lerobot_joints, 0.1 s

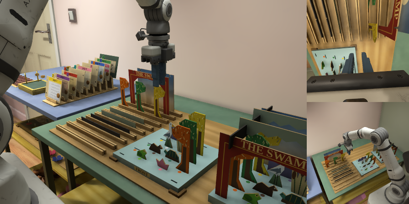R joints -15 34 90 -1 56 -76, 624 153 178, 0 -1 -100, 100 3 0, 19. Torso joints 475. Base. Camera 21 -421 411, 67 66 -34, 70 -71 -1
{"j1.pos": -15.4, "j2.pos": 34.0, "j3.pos": 89.7, "j4.pos": -0.5, "j5.pos": 56.1, "j6.pos": -76.0, "grip.pos": 17, "t1.pos": 474.9, "forward.pos": 0.0, "left.pos": 0.0, "turn_left.pos": 0.0}

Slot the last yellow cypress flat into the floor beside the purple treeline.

{"j1.pos": -19.0, "j2.pos": 37.7, "j3.pos": 84.0, "j4.pos": -0.3, "j5.pos": 57.9, "j6.pos": -72.6, "grip.pos": 17, "t1.pos": 474.9, "forward.pos": 0.0, "left.pos": 0.0, "turn_left.pos": 0.0}
